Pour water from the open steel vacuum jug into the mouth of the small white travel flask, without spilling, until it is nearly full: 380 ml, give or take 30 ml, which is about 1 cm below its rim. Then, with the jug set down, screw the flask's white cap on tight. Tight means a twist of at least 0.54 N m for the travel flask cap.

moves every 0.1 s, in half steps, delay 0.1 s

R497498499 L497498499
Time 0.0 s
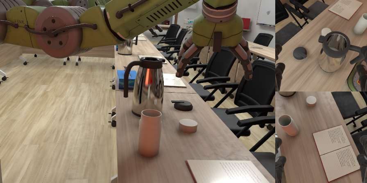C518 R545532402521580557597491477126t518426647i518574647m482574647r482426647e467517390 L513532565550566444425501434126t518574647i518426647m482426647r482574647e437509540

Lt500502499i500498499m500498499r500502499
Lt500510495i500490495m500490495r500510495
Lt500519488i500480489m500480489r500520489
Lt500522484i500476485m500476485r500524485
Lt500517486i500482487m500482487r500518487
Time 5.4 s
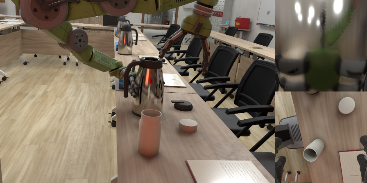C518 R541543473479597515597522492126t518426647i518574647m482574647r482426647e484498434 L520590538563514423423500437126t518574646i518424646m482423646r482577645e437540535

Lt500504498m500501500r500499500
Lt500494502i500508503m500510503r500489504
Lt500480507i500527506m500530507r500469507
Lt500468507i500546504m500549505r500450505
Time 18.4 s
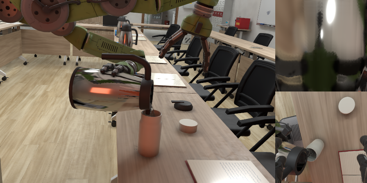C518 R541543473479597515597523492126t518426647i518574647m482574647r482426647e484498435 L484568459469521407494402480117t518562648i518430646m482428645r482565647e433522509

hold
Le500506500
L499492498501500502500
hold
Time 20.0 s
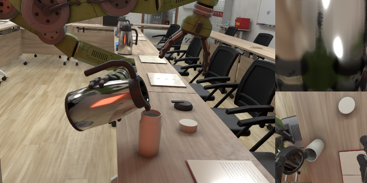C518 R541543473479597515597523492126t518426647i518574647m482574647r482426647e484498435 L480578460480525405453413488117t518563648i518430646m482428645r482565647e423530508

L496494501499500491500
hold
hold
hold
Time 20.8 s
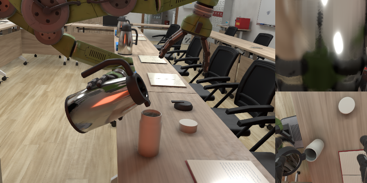C518 R541543473479597515597523492126t518426647i518574647m482574647r482426647e484498435 L480578460481525405449415488117t518563648i518430646m482428645r482565647e422530508

hold
hold
hold
hold
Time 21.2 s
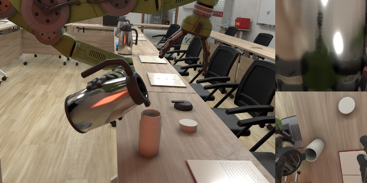C518 R541543473479597515597523492126t518426647i518574647m482574647r482426647e484498435 L480578460481525405449415488117t518563648i518430646m482428645r482565647e422530508

hold
hold
hold
hold
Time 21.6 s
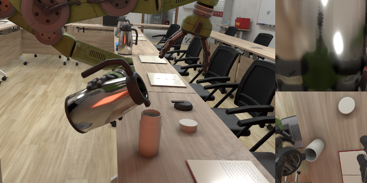C518 R541543473479597515597523492126t518426647i518574647m482574647r482426647e484498435 L480578460481525405449415488117t518563648i518430646m482428645r482565647e422530508

hold
R512490492498496489500t500501500i500499500m500499500r500501500 L514486503499500498500
R527480487492492477500t500503500i500498500m500498500r500502500 L532478508497500492500
R541472482486488466500t500505501i500493502m500493502r500507502 L548470518497500485500
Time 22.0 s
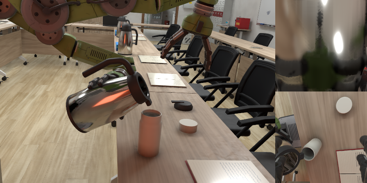C518 R545541472486598512599515494126t518428647i518572647m482572647r482428647e484498435 L483576461481524405446416489117t518563648i518430646m482428645r482565647e425530508

R549470476482484459500t500501500i500499500m500499500r500501500 L555466528497498478500
R553470474479482454500t500503501i500496501m500496501r500504501 L560462539495492472500
R551472475476480451500t500510502i500485503m500485503r500515503 L557466548495488467500
R544480475474478450500t500503499i500498499m500498499r500502499 L549470554496486466500
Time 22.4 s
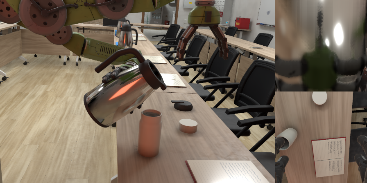C518 R557535467517598498598483507115t518434648i518565649m482565649r482435649e481502437 L496570469491524403431429489117t518563648i518430646m482428645r482565647e431530511

R536488475470478452500t500500499i500500499m500500499r500500499 L541476557498486468500
R522500475467478455500t500510501i500486501m500486501r500514501e482530505 L535480559498486468500e503522515
R511514478465478456500t500502500i500500499m500500499r500500499e471516500 L534482561499484467500e500524514
R493532478464476457500t500502499i500501498m500501498r500499498e461516495 L529486565499482467500e501516516
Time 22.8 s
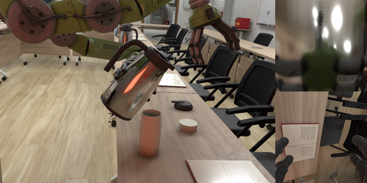C518 R565535462549585482585457530099t518441648i518556649m482556649r482444649e471510437 L505567482507522403416448482117t518563648i518431646m482428645r482565647e431533514

R474544479462472458500t500501499i500500499m500500499r500500499 L528488566499482467500
R451562478460470462500t500514501i500480501m500480501r500520501 L523494566502482467500
R437570478457472469500t500502499i500499499m500499499r500501499 L522496568503480469500
R421576476457472471500t500502498i500500498m500500498r500500498 L521498570504478471500
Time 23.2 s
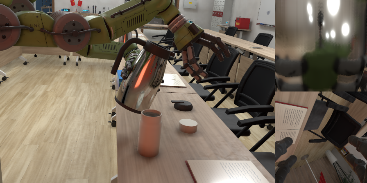C518 R557546457573563474563450559086t518447648i518549648m482549648r482451648e450526430 L511566497524518405409470471117t518563648i518431646m482428645r482565647e432536518

R408582475457470476500t500502499i500497499m500497499r500503499 L519502574507478471500
R399584476457466479500t500512501i500482500m500482500r500518500 L517508578508476473500
R394582475459464482500t500501500i500499500m500499500r500501500 L516514581508474476500
R389580476461464485500t500495499i500508499m500508499r500492499 L515524586508474480500
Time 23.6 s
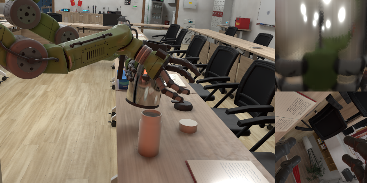C518 R538563453588542478538464585074t518453647i518543647m482543647r482457648e426539413 L516569514543516411411491455117t518564648i518431646m482429645r482566647e431538522

R389578479464462486500t500493499 L513536590507472486500
R391580482465458487500t500497500 L511550584504474492500
R393580485467456491500 L506558573502476499500
R400578488472458495500 L501556552501484502500t500469502i500554499m500556500r500446497
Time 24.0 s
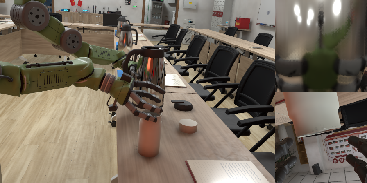C518 R516578450595531497508486599092t518446647i518554646m482554646r482447646e409541393 L519579532559514421420499440117t518564648i518431646m482429645r482566647e434541529

R408572490476462497500 L498552533501490502500
R428560490483468500500 L498538518
R448546491488476501500 L498526508
R471524496 L498510501
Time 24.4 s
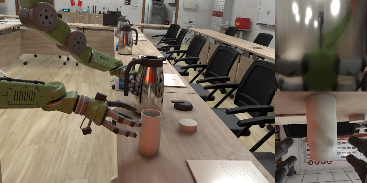C518 R501591450594531515484499599092t518446647i518554646m482554646r482446646e403540381 L519589538562514423422499437116t518564647i518431646m482429645r482566647e437542535

R488508496
R496500498500498500500 L496498498501500502500
hold
R498500497500500500500
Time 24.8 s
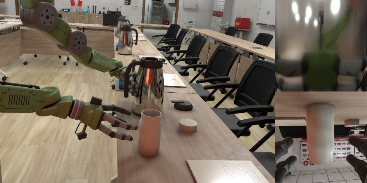C518 R499592450594531517482500598092t518446647i518554646m482554646r482446646e403541380 L519589538563514423423499437116t518564647i518431646m482429645r482566647e437543535

R501500497e498510501 L497500499500500500500t500476502i500541502m500542503r500459501e500498500
R516506502 Lt500492502i500514503m500514504r500486503e501500502
R531514506 Lt500501500i500499500m500499500r500500501
R539518508 Li500499500m500499500r500501500
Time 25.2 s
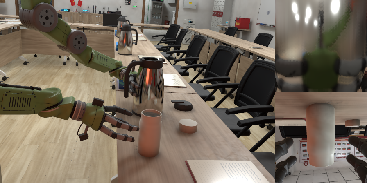C518 R503594450594531516483500598092t518446647i518554646m482554646r482446646e402543383 L519589538563514423423499437120t518566647i518430645m482427644r482568646e437543535

R542516508 L497502499t500501501i500499501m500499501r500501501
R543514507 Lt500501501i500499501m500499501r500501501
R541514506 L496500501t500504501i500496501m500497501r500504501
R538512506 L491498508t500512496i500491497m500493498r500511496
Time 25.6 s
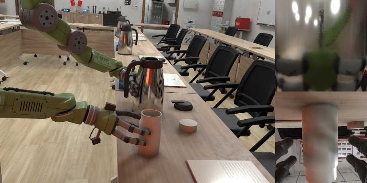C518 R512598452594531516483500598092t518446647i518554646m482554646r482446646e404547391 L519590538563514423423499437126t518570647i518425645m482423644r482572647e437543535

R532510505t500504500i500497500m500497500r500503500 L481496518t500514494i500491496m500493497r500511495
R518506502t500507500i500494500m500494500r500506500 L472492531t500509495i500494497m500497498r500507496
R504500499 L465490538t500502498i500499499m500500499r500502498
Rt500502500i500494500m500494500r500506500 L461488546t500499500m500502500
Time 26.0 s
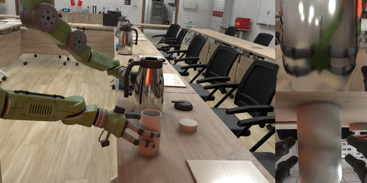C518 R517599453594531517483500598081t518452647i518549646m482549646r482451646e406549394 L514589544563514423423499436126t518582642i518417642m482418642r482581642e435541538

Rt500501500i500494500m500494500r500506500 L456488549i500502500r500499500
Ri500494500m500494500r500505500 L458490548i500501500
Rt500503500i500495500m500495500r500505500 L469490543t500498501i500502501m500501501r500499501
Rt500503500i500495500m500495500r500505500 L494478541507502500500i500504502m500503501r500497501
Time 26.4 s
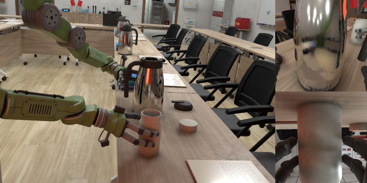C518 R517599453594531517483500598073t518453647i518543646m482543646r482456646e406549394 L506587555563514424423499436126t518581642i518419643m482419642r482581642e434539545

Rt500504500i500495500m500495500r500501500 L518464541514504500500t500492504i500513505m500512505r500488505
Rt500504500i500495500m500495500 L538448549521504503500t500497502i500502502m500503502r500497502
Rt500505500i500495500m500495500 L552436559526502506500t500498502i500501502m500500501r500500501
Rt500505500i500500501m500495500 L564426563531500510500t500499501i500501501m500502501r500498501
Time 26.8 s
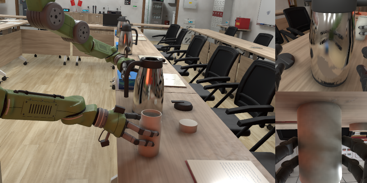C518 R517599453594531516483500598065t518457647i518539646m482538646r482457646e406549394 L511579564561523424421505438126t518576645i518425646m482425645r482575645e437534549

Rt500505500i500493500m500493500r500508500 L575422561530496516500t500495502i500505501m500506502r500494502
Rt500517497i500475495m500477495r500526496 L587426547530492526500t500495501i500506500m500509501r500491501
Rt500528493i500460487m500462487r500541489 L601436531528486534500t500493500i500506499m500508500r500492500
Rt500532491i500456483m500457483r500545485 L608458502525478541500t500489500i500510500m500510500r500490500
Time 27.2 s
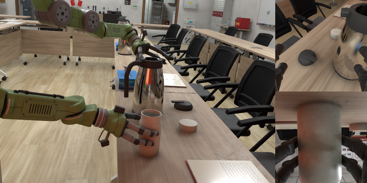C518 R517599453594531516483500598061t518460647i518537647m482536646r482458646e406549394 L528565576557547433422506438124t518571647i518431647m482432647r482568647e446523556

L609482475523474545500t500490500i500506500m500506500r500494500
R499498498502500499500r500544486 L599510443522474543500t500492500i500509500m500505500r500495500
Rt500530492 L588528419520474540500t500494500i500505500m500505500r500495500
L571542401519478535500t500494500i500505500m500505500r500495500
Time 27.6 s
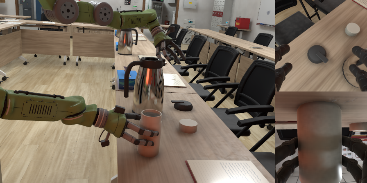C518 R517599453594531516483500599060t518461646i518537646m482536646r482459646e406549394 L553565568546576454436492424100t518558647i518442647m482441647r482559647e464514548

L555546393520484530500t500495500i500505500m500505500r500495500
Re501498502 L539550387520490525500t500500499m500504500r500496500e534518426
Re501498502 L527550383518494524500t500500499e528518428
Re501498502 L516548381519500521500t500501500i500505500m500505500r500496500e522518429
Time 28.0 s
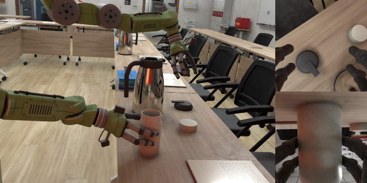C518 R517599453594531516483500599060t518461646i518537647m482536646r482459646e406549394 L562576545532589468444491418092t518555646i518446647m482446647r482554647e472516533

L506546380520504518500t500493501i500513500m500513500r500487500e517512428
L495542378520508515500t500499500i500499500m500499500r500501500e510512428
L486540379520510515500m500496500r500504500e506512431
L480536388519512514500t500502500e504512435
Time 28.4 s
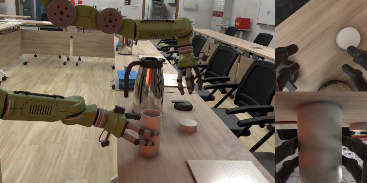C518 R517599453594531516483500599060t518461646i518537646m482536646r482459646e406549394 L562586520519596481441495420087t518553646i518449647m482449647r482551647e474519518

L476530400518514512500i500498500e501508441
L475524420514512510500e499506452
L480516441509510506500e498504465
L486508468505506504500e499502481
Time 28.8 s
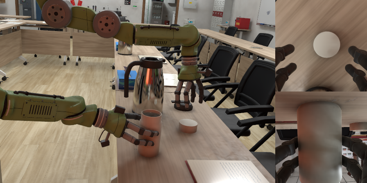C518 R517599453594531516483500599060t518461646i518537646m482536646r482459646e406549394 L558592503511599490434499425090t518553647i518447647m482448647r482553647e474521507

Le501500494
hold
hold
hold
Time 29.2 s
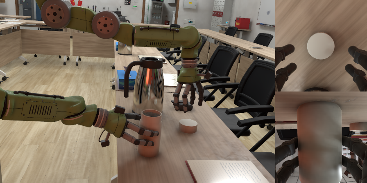C518 R517599453594531516483500599060t518461646i518537646m482536646r482459646e406549394 L557592502510599491433499425090t518553647i518447647m482448647r482553647e474521507

hold
R498500501
hold
R498498501
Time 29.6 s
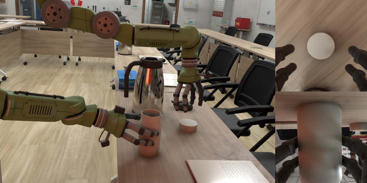C518 R517599453594531516483500599060t518460646i518537646m482535646r482459646e406549394 L557592502510599490433499425090t518553647i518447647m482448647r482553647e474521507

hold
hold
L501518497
L502538496501500497500
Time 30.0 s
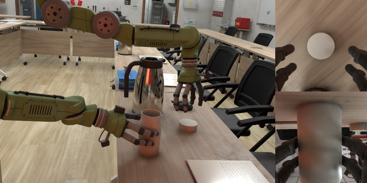C518 R517599453594531516483500599060t518460646i518537646m482535646r482459646e406549394 L557593501510599490433499425090t518553647i518447647m482447647r482553647e474521507

L502554496
L502556496
L501550497
L500542500
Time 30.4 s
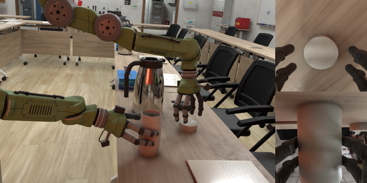C518 R517599453594531516483500599060t518460646i518537646m482535646r482459646e406549394 L558605501510599491433500425090t518553647i518447647m482447647r482553647e477524506

L500536500
L497532499
L497518499
hold
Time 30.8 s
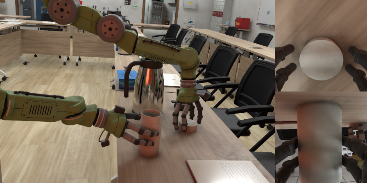C518 R517599453594531516483500599060t518460646i518537646m482535646r482459646e406549394 L558612501510599491433500425090t518553647i518447647m482447647r482553647e478524506

L498498501
Lt500496500i500503500m500503500r500497500
L498498501500502500500t500494500i500505500m500505500r500495500
Lm500505500r500495500
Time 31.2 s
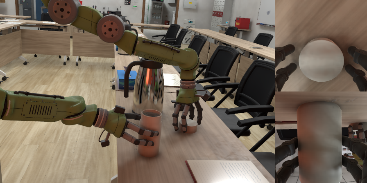C518 R517599453594531516483500599060t518460646i518537646m482535646r482459646e406549394 L558612501511599491433500426086t518551647i518449647m482449647r482552647e478525506

Li500505500m500505500r500495500
L497498499i500505500m500505500r500495500
Lt500499500i500505500m500505500r500495500
Lt500498500i500505500m500505500r500495500
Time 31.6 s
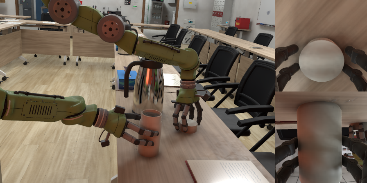C518 R517599453594531516483500599060t518460646i518537646m482535646r482459646e406549394 L558612501510599491433500426076t518547647i518455647m482455647r482545647e479524506

Lt500497500i500505500m500505500r500495500
Lt500496500i500505500m500505500r500495500
Lt500496500i500505500m500505500r500495500
Lt500495500i500505500m500505500r500495500
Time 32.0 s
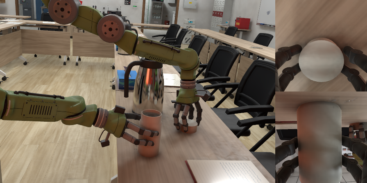C518 R517599453594531516483500599060t518460646i518537646m482535646r482459646e406549394 L558612501510599491433500426066t518543647i518461647m482461647r482539647e479524506

Lt500495500i500505500m500505500r500495500
Lt500495500i500500499m500501500r500500499
Lt500495500i500499500m500499500r500501500
Lt500489498i500517497m500516497r500483497
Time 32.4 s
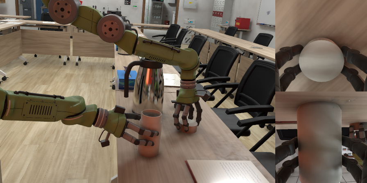C518 R517599453594531516483500599060t518460646i518537646m482535646r482459646e406549394 L558612501510599491433500426061t518538647i518462646m482462647r482539646e479524506

Lt500479495i500534491m500534491r500467492
Lt500470490i500546482m500546482r500457484
Li500544483
Li500543483m500543483
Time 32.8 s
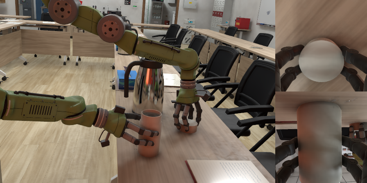C518 R517599453594531516483500599060t518460646i518537646m482535646r482459646e406549394 L558612501510599491433500426055t519536646i518465646m482465646r482536646e479524506

hold
hold
L497476499
L493452497500496500500
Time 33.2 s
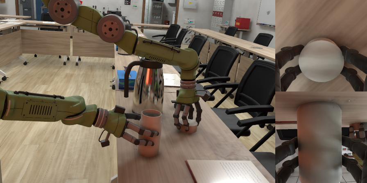C518 R517599453594531516483500599060t518460646i518537646m482535646r482459646e406549394 L558612501510599491433500426055t519536646i518465646m482465646r482536646e479524506

L486430490500488500500
L478416481500482500500
L468406471500478500500e457496486
L456406460501474502500e453496481
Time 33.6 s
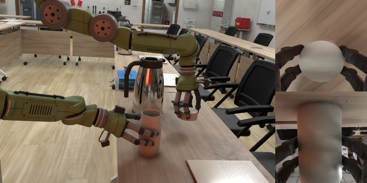C518 R517599453594531516483500599060t518460646i518537646m482535646r482459646e406549394 L554593497513599492442501419055t519536646i518465646m482465646r482536646e469524504

L446412452499474503500
L437420443499474503500
L430432436499476503500
L425442432499476503500
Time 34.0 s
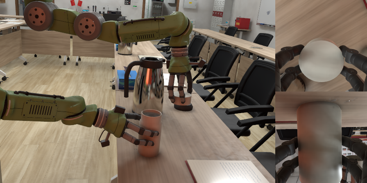C518 R517599453594531516483500599060t518461646i518537646m482535646r482459646e406549394 L542576485514599495458501409055t519536646i518465646m482465646r482536646e457523500

L423452429499476503500
L419460427499478503500
L417468423499478503500e449498481
L417478423499478503500e456510481
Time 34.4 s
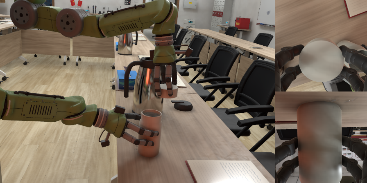C518 R517599453594531516483500599060t518460646i518537646m482535646r482459646e406550394 L526567470515599497474501403055t519536646i518465646m482465646r482536646e445521496

Re499502498 L423488429499482503500e463516484
Re500498500 L430494436499484503500e469514487
Re500496500 L444498449499490503500e478512489
L458502463499496503500e486506493
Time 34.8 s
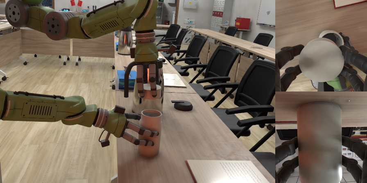C518 R517599453594531516483500599060t518461646i518537646m482535646r482459646e406550394 L512565457515599499485501401055t519536646i518465646m482465646r482536646e437524493

L475504481e492502496
Le499500498
hold
hold
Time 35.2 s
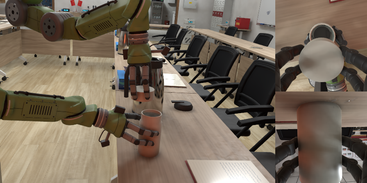C518 R517599453594531516483500599060t518461646i518537646m482535646r482459646e406549394 L509566454514599498485501401055t519536646i518465646m482465646r482536646e436525492

L497498499
hold
L506506498
L519518497501500502500
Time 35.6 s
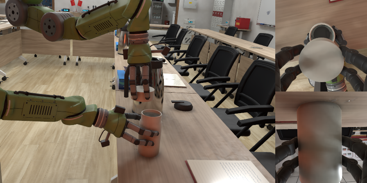C518 R517599453594531516483500599060t518461646i518537646m482535646r482459646e406549394 L509567454514599498486500401055t519536646i518465646m482465646r482536646e436525492

L530526494501498504500
L534532494
L528532495501500502500
L513528498
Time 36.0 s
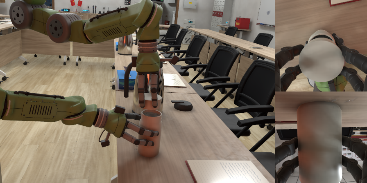C518 R517599453594531516483500599060t518461646i518537646m482536646r482459646e406549394 L516573453511599499486501401055t519536646i518465646m482465646r482536646e443526489

L502524499
L498520501
L498514501
L498510501
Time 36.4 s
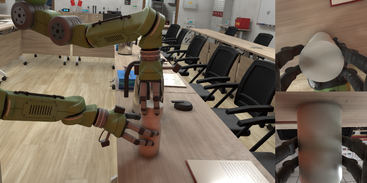C518 R517599453594531516483500599060t518461646i518537646m482535646r482459646e406549394 L517578453511599499486501401055t519536646i518465646m482465646r482536646e443527489

L497510499
Li501543484m501543483r501458484
Lt499471491i501543483m501543482r501458484
Li501543483m501543482r501458484
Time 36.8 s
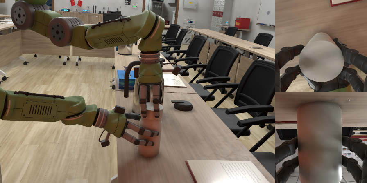C518 R517599453594531516483500599060t518461646i518537646m482535646r482459646e406549394 L517579452511599500486501401055t519536646i518465646m482465646r482536646e443528489

Li501543483m501543482r501458484
L498498501i501543484m501543483r501458484
Li501543484m501543483r501458484
L498498504i501543484m501543483r501458484
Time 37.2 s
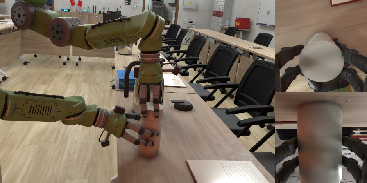C518 R517599453594531516483500599060t518461646i518537646m482535646r482459646e406549394 L517579452511599499486501401055t519536646i518465646m482465646r482536646e443528489

Li501543483m501543482r501458484
Li501543484m501543483r501458484
Li501543484m501543483r501458484
Li501543484m501543483r501458484
